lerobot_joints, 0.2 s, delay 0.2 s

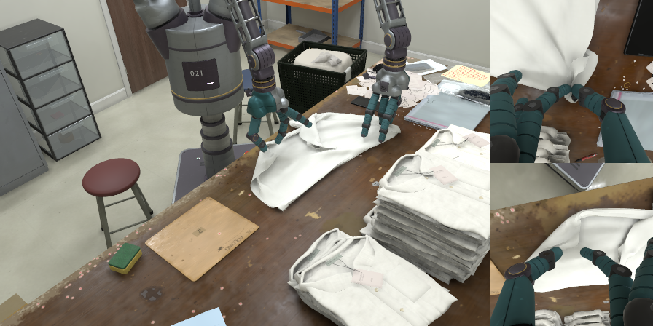R joints -51 75 -19 92 10 27 -91, 543 276 858, 1 3 -100, -58 82 2, 42, tips 0 -36 232, 37 165 206, 0 34 235, -37 164 206. L joints 81 51 34 91 -59 39 -57, 406 762 814, 3 -3 -100, -76 65 -4, 0, tips 0 15 232, 37 -124 232, 0 -13 236, -37 -125 232. Torso joints 227. Camera 1999 247 1851, -80 -4 -60, 2 99 -10
{"right_j1.pos": -51.1, "right_j2.pos": 74.6, "right_j3.pos": -19.0, "right_j4.pos": 92.0, "right_j5.pos": 10.5, "right_j6.pos": 27.2, "right_j7.pos": -91.3, "right_grip.pos": 21, "right_thumb_x.pos": 0.0, "right_thumb_y.pos": -36.4, "right_thumb_z.pos": 232.1, "right_index_x.pos": 36.8, "right_index_y.pos": 164.5, "right_index_z.pos": 206.4, "right_middle_x.pos": 0.0, "right_middle_y.pos": 33.8, "right_middle_z.pos": 234.5, "right_ring_x.pos": -36.8, "right_ring_y.pos": 164.3, "right_ring_z.pos": 206.2, "left_j1.pos": 81.4, "left_j2.pos": 51.3, "left_j3.pos": 33.5, "left_j4.pos": 91.2, "left_j5.pos": -58.6, "left_j6.pos": 38.7, "left_j7.pos": -57.4, "left_grip.pos": 0, "left_thumb_x.pos": 0.0, "left_thumb_y.pos": 14.5, "left_thumb_z.pos": 232.3, "left_index_x.pos": 36.8, "left_index_y.pos": -124.3, "left_index_z.pos": 232.3, "left_middle_x.pos": 0.0, "left_middle_y.pos": -13.2, "left_middle_z.pos": 235.7, "left_ring_x.pos": -36.8, "left_ring_y.pos": -124.7, "left_ring_z.pos": 231.8, "t1.pos": 227.4}

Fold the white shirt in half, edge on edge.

{"right_j1.pos": -51.1, "right_j2.pos": 74.6, "right_j3.pos": -19.0, "right_j4.pos": 92.0, "right_j5.pos": 10.5, "right_j6.pos": 27.2, "right_j7.pos": -91.3, "right_grip.pos": 21, "right_thumb_x.pos": 0.0, "right_thumb_y.pos": -36.3, "right_thumb_z.pos": 232.2, "right_index_x.pos": 36.9, "right_index_y.pos": 164.6, "right_index_z.pos": 206.7, "right_middle_x.pos": 0.0, "right_middle_y.pos": 33.6, "right_middle_z.pos": 234.5, "right_ring_x.pos": -36.9, "right_ring_y.pos": 164.5, "right_ring_z.pos": 206.1, "left_j1.pos": 81.2, "left_j2.pos": 51.4, "left_j3.pos": 33.4, "left_j4.pos": 91.0, "left_j5.pos": -58.8, "left_j6.pos": 38.5, "left_j7.pos": -57.2, "left_grip.pos": 0, "left_thumb_x.pos": 0.0, "left_thumb_y.pos": -9.4, "left_thumb_z.pos": 220.9, "left_index_x.pos": 36.9, "left_index_y.pos": -124.5, "left_index_z.pos": 232.2, "left_middle_x.pos": 0.0, "left_middle_y.pos": 23.5, "left_middle_z.pos": 216.1, "left_ring_x.pos": -36.9, "left_ring_y.pos": -124.6, "left_ring_z.pos": 231.9, "t1.pos": 227.4}
